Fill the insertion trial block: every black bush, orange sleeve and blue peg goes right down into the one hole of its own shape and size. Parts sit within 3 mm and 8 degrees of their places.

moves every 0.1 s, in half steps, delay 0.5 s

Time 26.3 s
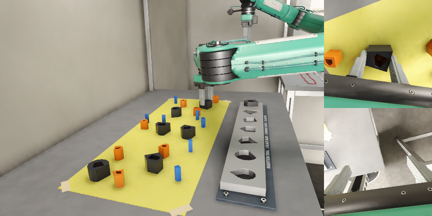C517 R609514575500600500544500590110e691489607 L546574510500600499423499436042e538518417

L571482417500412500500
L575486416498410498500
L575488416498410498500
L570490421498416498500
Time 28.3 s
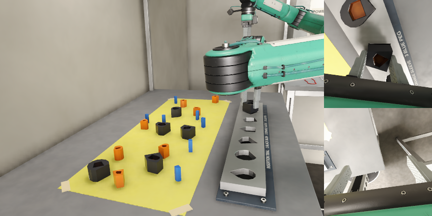C517 R609514575500600500544500590110e691489607 L579568472501600500555499416042e536519389

hold
L502502498500500500510
hold
hold
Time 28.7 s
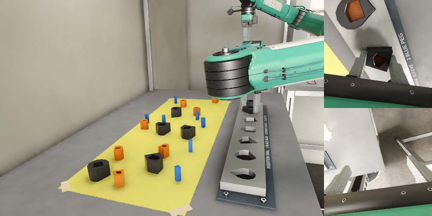C517 R609514575500600500544500590110e691489607 L579572472501600500555499416042e536521389

hold
L500484498500498500500
L496458499500496500500
L474450504500480500500
L439462512500454500500
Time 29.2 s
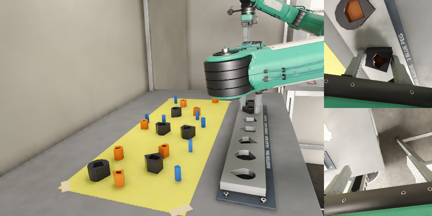C517 R609514575500600500544500590110e691489607 L580572472501600500555499416052e536521389

L404480519500430500516
L384492522500414500500
L374498524500406500500e501496492
L374500524500406502500e499490506
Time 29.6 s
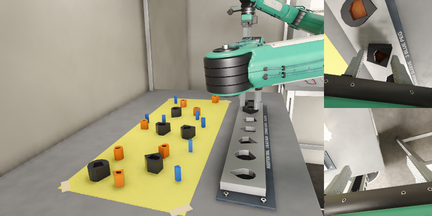C517 R609514575500600500544500590110e691489607 L579568472501600499556499417052e536519389

L372500524498406502500
L375500526498406502500
L377500525500408502500
L382506524500412502500
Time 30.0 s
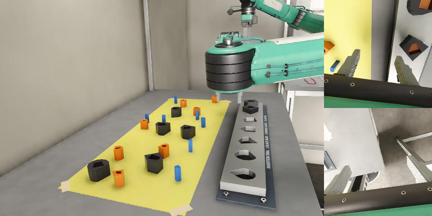C517 R608514575500600500544500590110e691489607 L558563477501600499591499459068e536516386

L400512519500424502500
L429518514501446504500
L459518507501468504500e500504522
Le500496510
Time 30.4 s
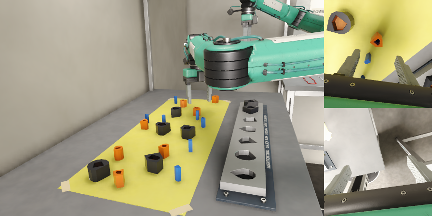C517 R609513575500600500544500590110e691489607 L531564483501600499596499527068e535515389

L498500498
hold
L502498498500500500500
L502506502
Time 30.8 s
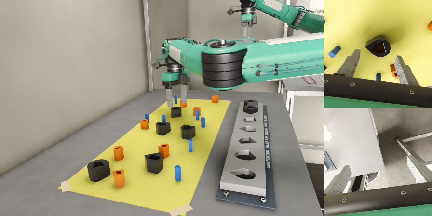C517 R608514575500600500544500590110e691489607 L511567487501600499572500569068e535517396

L501520506
L501528506
L502524502
L502518498
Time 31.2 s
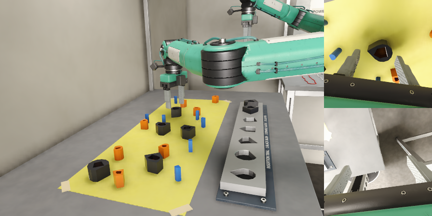C517 R609514575500600500544500590110e691489607 L510567487500600499570500571068e535516397

L502510498
L502504498500500500460
L502500498500500500460
L502500498500500500460
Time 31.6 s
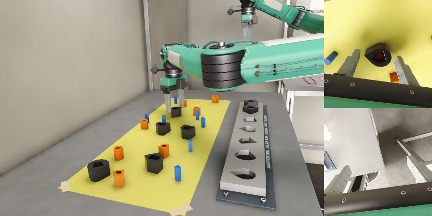C517 R609514575500600500544500590110e691489607 L510571488501600499570500571068e535518398

L502498498500500500490
L503486491500502500490
L505464481500506500490
L513452455502512502500
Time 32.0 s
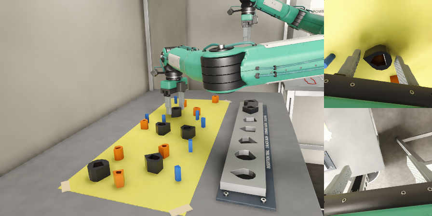C517 R609514575500600500544500590110e691489607 L511574488501600499570500571056e536519398

L521454419502522500500
L528468390500530500500
L530480379500532498500e517488385
L532488377500534498500
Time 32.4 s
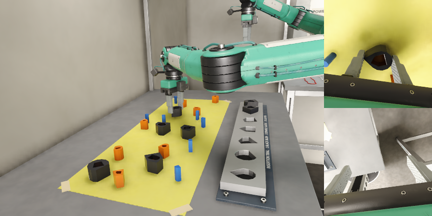C517 R608514575500600500544500590110e691489607 L511572487501600499571501570051e536519398

L534490377498534498500
L534492377498534500500
L532492379500534500500
L532492379500534498500
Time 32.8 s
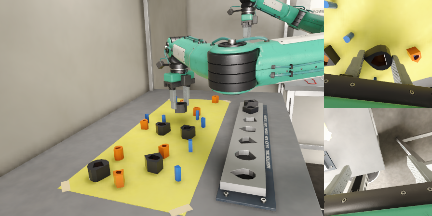C517 R609513575500600500544500590110e691489607 L515564470499600500582501557051e536516382

L534494378498534498500e563488396
L534494378498534498500
L532492377500534500500
L532494377500534500500
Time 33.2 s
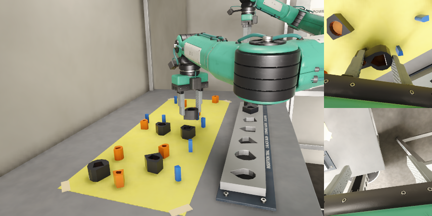C517 R609513575500600500544500590110e690489607 L521563447499600499592501538051e543515357

L532492379498534500500
L534492378498534498500
L534494380500534498500
L531500383500532500500
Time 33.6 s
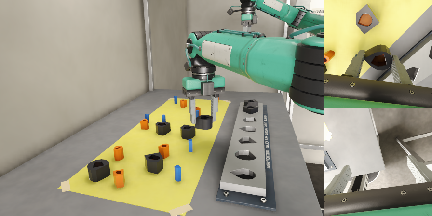C517 R608513575500600500544500590110e690489607 L527561422500600499599500514051e557512334

L530508389498532500500
L525518410498526500500
L516530442500516500500
L509530470500508500500
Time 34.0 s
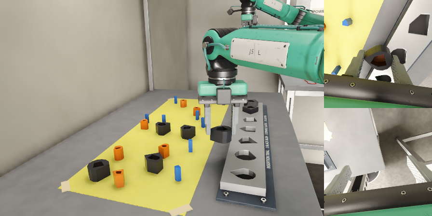C517 R608513575500600500544500590110e690489607 L534560396500600499599500489051e578510314

L504516487
hold
hold
hold
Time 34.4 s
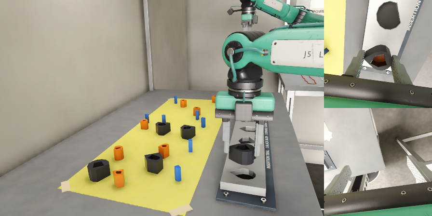C517 R609513575500600500544500590110e690489607 L540563372500600500594500466051e600507303

hold
L502498502
L503498504
hold
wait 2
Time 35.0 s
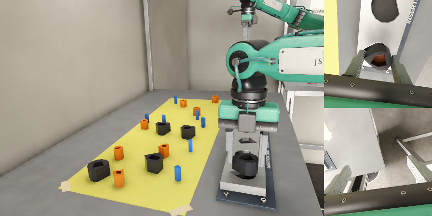C517 R608513575500600500544500590110e690489607 L540566369500600500593500463051e604506301

L498502500500502500500
L494508501
L496512501
L498514500
L502518500
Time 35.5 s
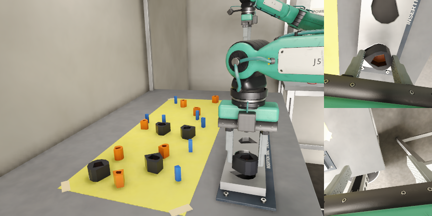C517 R608513575500600500544500590110e690489607 L541566370500600500593500463051e604506301

L502524500
hold
hold
L502500502
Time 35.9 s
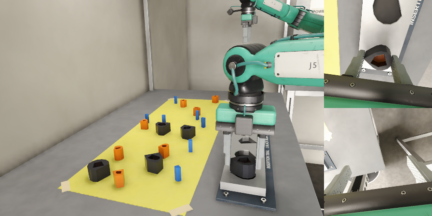C517 R608513575500600500544500590110e690489607 L540568370500600500593499462051e603506302

hold
L502500502500500500510
hold
hold
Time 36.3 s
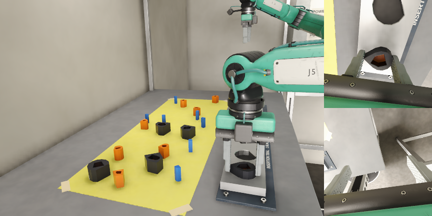C517 R608513575500600500544500590110e690489607 L539572370501600499593499463051e602506302

hold
L502494500
L498472500
L490450502500502500500
L459452507500506500500
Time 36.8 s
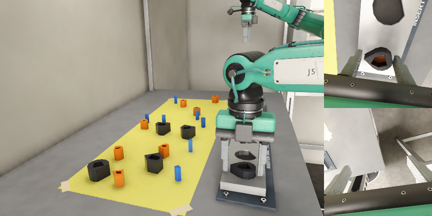C517 R608513575500600500544500590110e690489607 L540572370500600499593499463061e602506302

L423470513500510500495
L394488520500514500500
L378496523500516500500
L374500524500516500500e400516558
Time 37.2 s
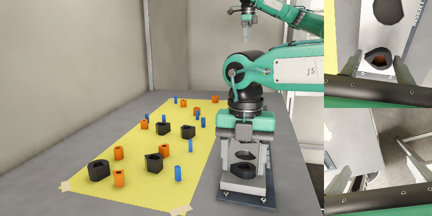C517 R608513575500600500544500590110e690489607 L539570370500600499593499463061e602506302

L374500524500516502500e405512563
L374500522500516502500e408506569
L374500522498516502500
L374498522499516504500
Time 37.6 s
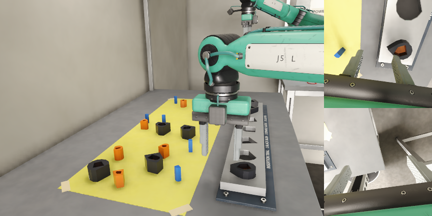C517 R609513575500600500544500590110e690489607 L528563372500600499591499458056e590508307

L376500523499516504500
L380504521500516502500
L388506519498516502500
L413514515498512502500
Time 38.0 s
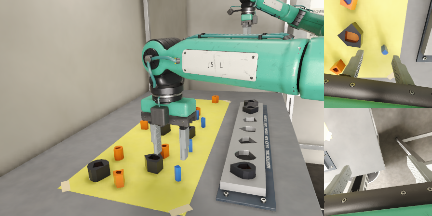C517 R608514575500600500544500590110e690489607 L498564378502600500584499446056e571511320

L443518510499508504500
L472512503
hold
L502498498
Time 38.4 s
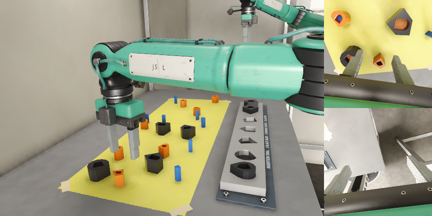C517 R608513575500600500544500590110e690489607 L474564382501600500578499438056e553513339

hold
L502502500
L498512498
L495524497
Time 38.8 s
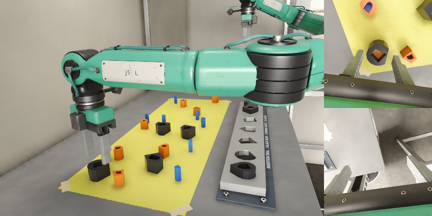C517 R608514575500600500544500590110e691489607 L458567385501600500573499432056e545514353

L498526498
L502522500e493504509
L502514500
L502506500500500500460
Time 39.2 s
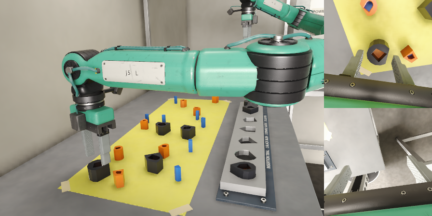C517 R608513575500600500544500590110e691489607 L457568385500600499573500432056e545514353

L502500500500500500460
L502498500500500500460
L504498499500500500490
L504492499500500500490
